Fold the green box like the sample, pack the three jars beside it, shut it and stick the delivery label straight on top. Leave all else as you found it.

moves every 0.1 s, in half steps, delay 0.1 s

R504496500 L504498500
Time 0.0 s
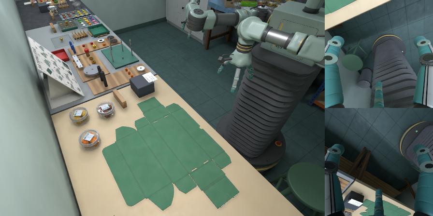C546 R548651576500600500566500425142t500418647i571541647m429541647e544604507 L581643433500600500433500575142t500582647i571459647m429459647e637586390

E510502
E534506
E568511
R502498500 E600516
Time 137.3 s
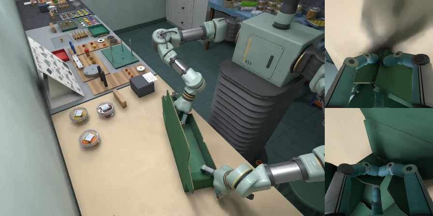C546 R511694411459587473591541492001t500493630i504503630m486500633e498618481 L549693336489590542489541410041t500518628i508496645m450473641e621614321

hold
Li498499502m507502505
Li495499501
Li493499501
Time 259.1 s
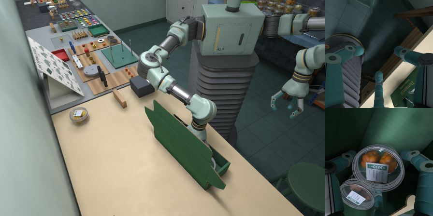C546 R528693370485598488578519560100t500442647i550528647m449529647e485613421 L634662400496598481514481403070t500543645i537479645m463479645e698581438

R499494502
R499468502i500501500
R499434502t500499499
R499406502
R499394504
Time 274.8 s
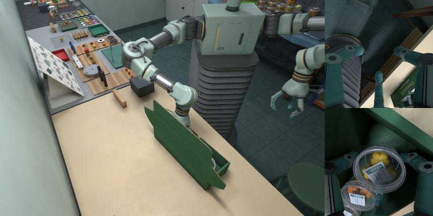C546 R513693389485598488577519560088t500446647i545528647m459526646e467610434 L634662400496598481514481403070t500543645i537479645m463479645e698581438

R500498503t500496500i505502500m491504500
hold
hold
Rm498500500
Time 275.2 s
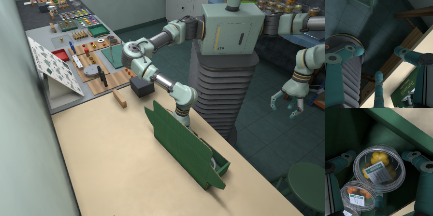C546 R513693390485598488577519560101t500441647i550530647m451530646e467610434 L634662400496598481514481403070t500543645i537479645m463479645e698581438

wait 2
R499480502i501499500m498499500
R499448502
R499418502
R502400501
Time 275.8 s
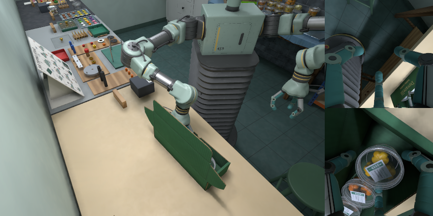C546 R512690390485598488577519561102t500441647i551529647m449529647e467608434 L634662400496598481514481403070t500543645i537479645m463479645e698581438

R503396505
R507398511m501501500
R519408531499500502500
R540424558497500503500
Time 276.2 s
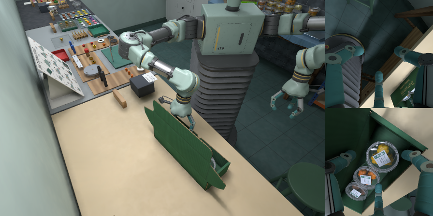C546 R513672391485598488577519560102t500441647i551529647m449530647e466598437 L634662400496598481514481403070t500543645i537479645m463479645e698581438

R546446568
R534470550
hold
hold
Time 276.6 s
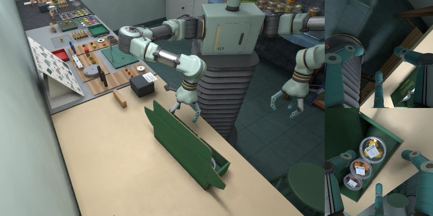C546 R519666399484598487577521560102t500441647i551529647m449530647e466594437 L634662400496598481514481403070t500543645i537479645m463479645e698581437

hold
R500496503
hold
B501502495
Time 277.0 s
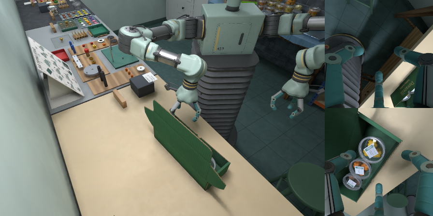C546 R519666399484598487577521560102t500441647i551529647m449530647e467594437 L634662400496598481514481403070t500543645i537479645m463479645e698581437

B503507486
B506512476
B509517466
B511521457
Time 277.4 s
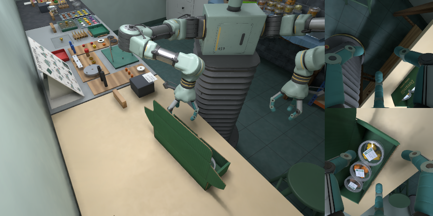C546 R516665402483598488581521555102t500441647i551529647m449530647e467594443 L631662395495598481508481402070t500543645i537479645m463479645e697581428

B513526448
B516529441
B518532434
R502498501 B519534428
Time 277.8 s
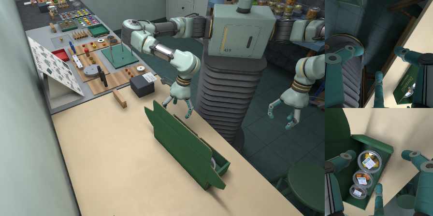C546 R511665407482598491588521543102t500441647i551529647m449530647e468594453 L624662383492598482493481402070t500543645i537479645m463479645e695581410

B520536424
B521538421
B522539419
B522539418
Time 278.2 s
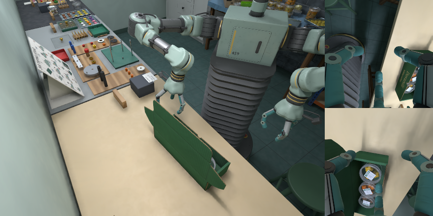C546 R505666417480598495595521522102t500441647i551529647m449530647e473594471 L609662368488598484471481406070t500543645i537479645m463479645e685581379

B522538419
B522537421
B521536424
B519534429
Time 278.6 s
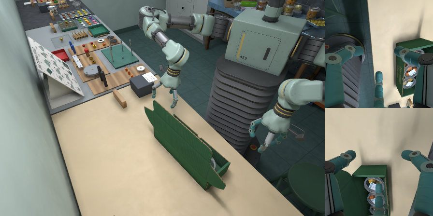C546 R501666430479598501598521495102t500441647i551529647m449530647e486594493 L588662355484598488447481417070t500543645i537479645m463479645e661581343

B517532434
B515528441
B513525449
B511521458
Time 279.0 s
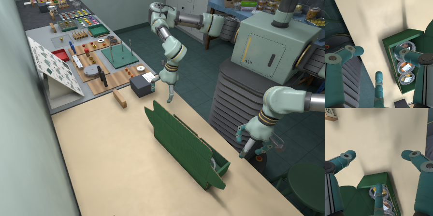C546 R500665438480598504596521480102t500441647i551529647m449530647e494594502 L574662351482598491435481427070t500543645i537479645m463479645e646581328

B508516466
B506511476
B503507486
hold
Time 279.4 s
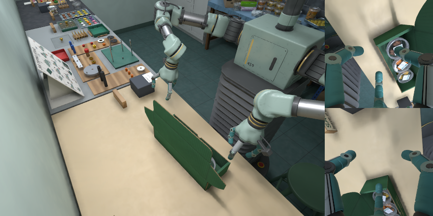C546 R500666443480598506593521471102t500441647i551529647m449530647e502594508 L566662349482598493428482433070t500543645i537479645m463479645e633581318

hold
hold
hold
hold
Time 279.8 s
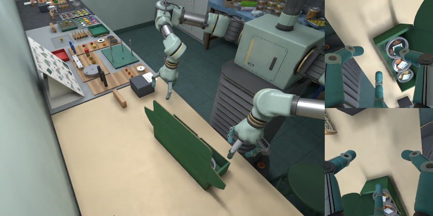C546 R500665444480598506593521471102t500441647i551529647m449530647e502594508 L566662349482598492428481433070t500543645i537479645m463479645e633581318

hold
hold
hold
E501500
E513500
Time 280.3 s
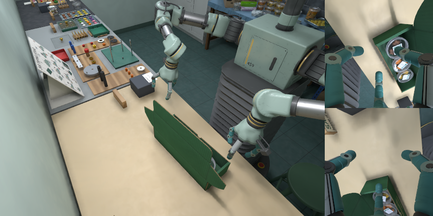C546 R500666444480598506593521471102t500441647i551529647m449530647e502594508 L566662349482598492428481433070t500543645i537479645m463479645e633581318

E539500
E574500
E606500
E627500
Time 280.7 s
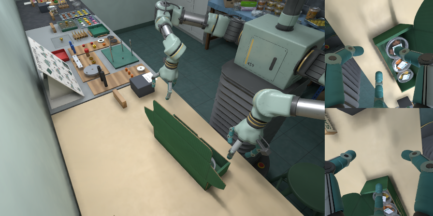C546 R500666444480598506593521471102t500441647i551529647m449530647e502594508 L566662349482598492428481433070t500543645i537479645m463479645e633581318

E633500
E624500
E600500
E565500
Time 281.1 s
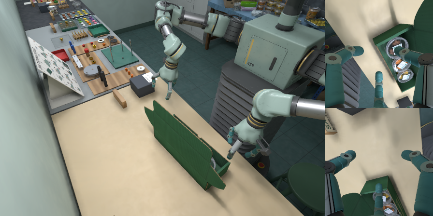C546 R500666443480598506593521471102t500441647i551529647m449530647e502594508 L566662349482598492428481433070t500543645i537479645m463479645e633581318

hold
hold
hold
hold
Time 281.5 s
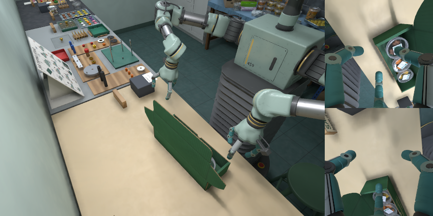C546 R500666444480598506593521471102t500441647i551529647m449530647e502594508 L566662349482598492428481433070t500543645i537479645m463479645e633581318

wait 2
R496496488496484499500t500503500i498499500m502498500 L467510516494504501500
R493496475491470499500t500511500i491495500m509494500 L431522532490506500500
R487496466488458499500t500512500i490494500m510494500 L400532545487508501500
R484498464487454498500i490494500m510494500 L388536551487508501500
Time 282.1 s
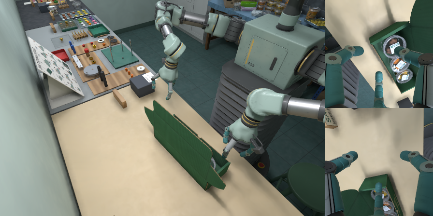C546 R499665440480598500596519482086t500450647i545525647m455526647e502595509 L558665352481598489426479436070t500543645i537479645m463479645e622582321

R483496466487452501500t500505500i496498500m504498500 L387540550490508500500
R487496466486452502500t500503500i495498499m504498499 L391540548
R487496469487450505500t500501500i499500500m501500500 L409544539
R486496471485452507500t500505499i492495499m508495499 L429548528
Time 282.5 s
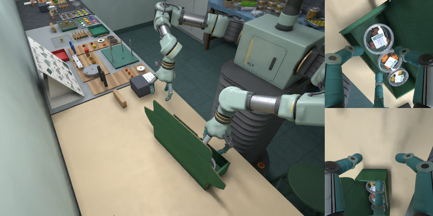C546 R497665435481598490598519503075t500455647i539523646m461523646e502596510 L542671359482597486424477439070t500543645i537479645m463479645e607584328

R485496472485452507500t500502498i499499499m502499499 L457552516499500502500
R484498474484452509500t500506499i492496498m508495498 L478554507e464538516
R483500476486452510500t500499500i502501500m498501500 L493556503
R482502477485452511500t500499500 L500554500
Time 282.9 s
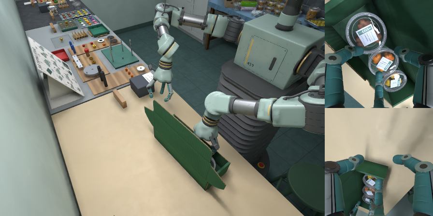C546 R493665430482595476592525530063t500459645i534519645m467519645e502599514 L534681362481597485424476439070t500543645i537479645m463479645e596592333

R478502479486454512500 L503540500
R473504476485456514500i502501500
R458504466488464514500
R442506450490472510500e491508467 L502512497i499499501
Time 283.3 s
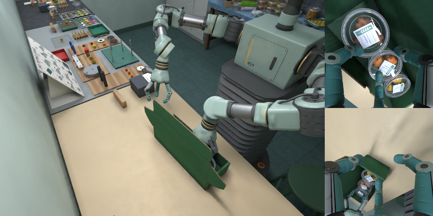C546 R489666426483592464580534549070t500457645i537521646m463521646e502602516 L534684362481597485424476439070t500543645i538480644m463480644e595595333

R432506430 Lm500498501
R432504416 Li499498502m499498502
R469502405499496502500
R508502408 Li498498502m499498502
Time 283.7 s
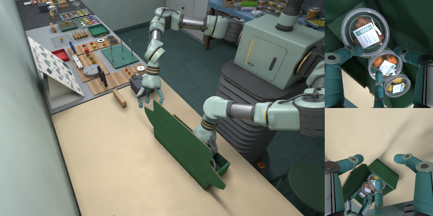C546 R480667416484591461576537554070t500457645i537521646m463521646e501602509 L534684362481597485424476440070t500543645i538479644m463479645e595595333

R528500432 Li498498502m499498502
hold
R510498485 Li498498502
hold
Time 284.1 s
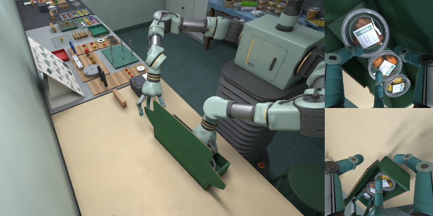C546 R482668406484591461575537555070t500457645i537521646m463521646e499602498 L534684362481597486424476439070t500543645i537479645m463479645e595595333

Lm499498501
Lm499497501
Li498497501
Lm498497501
R502500497
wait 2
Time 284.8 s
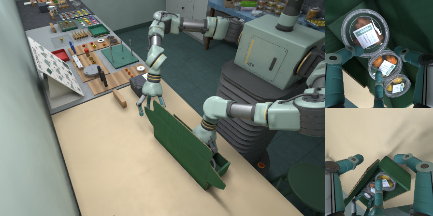C546 R482668405484591461575537555070t500457645i537521646m463521646e499603497 L534684362481597485424476440070t500543645i537479645m463479645e595595333

hold
R523498516
R544498531
R563498542
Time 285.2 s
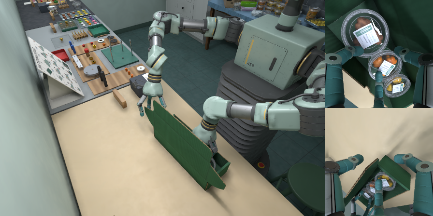C546 R484668406484591461575537555070t500457645i537521646m463521646e499603498 L534684362481597485424476440070t500543645i537479645m463479645e595595333

R572498541
R577498532
R581498517
R582498499t500502500
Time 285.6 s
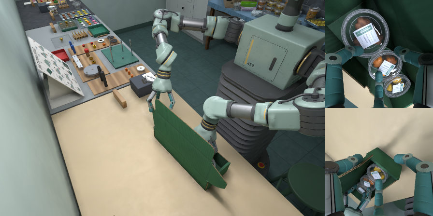C546 R496668412484590461575537555071t500455646i537521646m463521646e500602504 L534684362481597485424476440070t500543645i537479645m463479645e595595333

R579498482t500503500e496492463
R568498459t500504500
R555498443t500505500 Li499497501m498497501
R538498429
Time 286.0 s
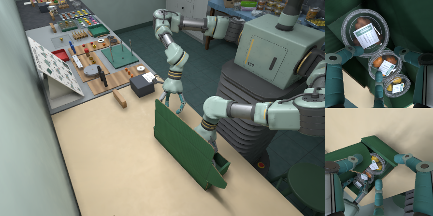C546 R506668409484591461575537554071t500456646i537521646m463521646e499601500 L534684362481597485424476440070t500543645i537479645m463479645e595594333

R522498423t500503499
R505498420
R489498422
R476498430t500499500
